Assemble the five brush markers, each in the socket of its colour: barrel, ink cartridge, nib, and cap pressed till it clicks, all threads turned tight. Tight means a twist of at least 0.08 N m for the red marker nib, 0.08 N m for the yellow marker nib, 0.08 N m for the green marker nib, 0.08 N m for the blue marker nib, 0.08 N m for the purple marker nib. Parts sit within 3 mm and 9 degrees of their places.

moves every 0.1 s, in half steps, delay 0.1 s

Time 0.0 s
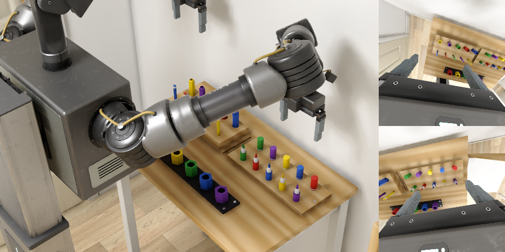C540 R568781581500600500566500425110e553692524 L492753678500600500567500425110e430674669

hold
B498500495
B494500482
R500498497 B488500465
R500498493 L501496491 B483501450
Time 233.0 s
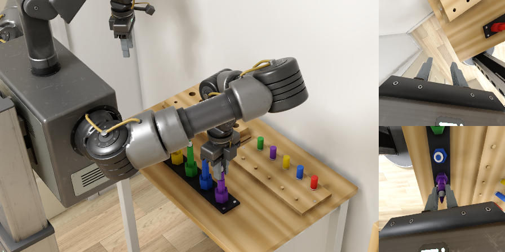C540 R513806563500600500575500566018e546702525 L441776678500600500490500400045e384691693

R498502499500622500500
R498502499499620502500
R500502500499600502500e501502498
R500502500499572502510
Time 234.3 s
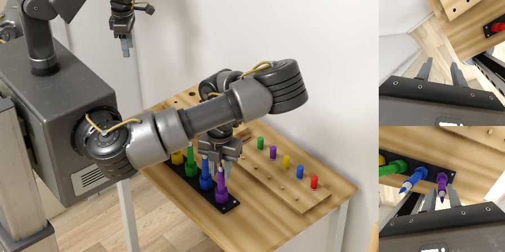C540 R513806563500600500595499468028e546703525 L441776678500600500490500400045e384691693

R500500500500380500500e499496502
R500500500500376500500
R500500500500376500500
R500500500500376500500e499496502
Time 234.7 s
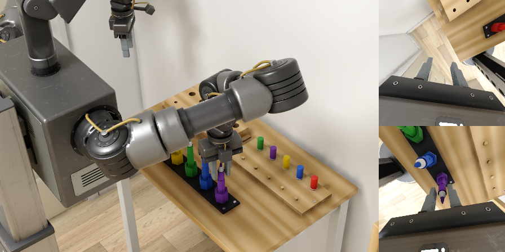C540 R513806563500600500588500547028e546703525 L441776678501600500490500400045e384691693

R500500500500376500500
R500500500500376500500
R500500500500376500500e496498502
R501500498501376498500
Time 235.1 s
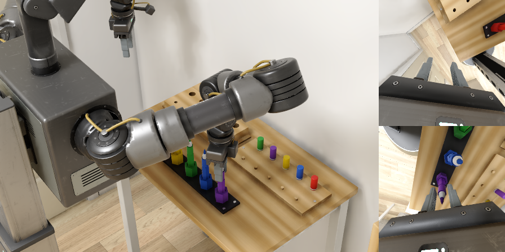C540 R513807563500600500520500598028e546703525 L441776678501600500490500400045e384691693

R500500500501376498500
R500498500500376500500e499496502
R500500500500376500500
R500500500500376500500
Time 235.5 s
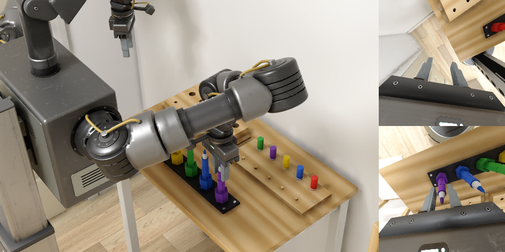C540 R513806563500600500437500578028e546702525 L441776678501600500490500400045e384691693

R498500499500376500500e499496502
R500500500500376500500
R500500500500376500500
R500500500500376500500e500496500
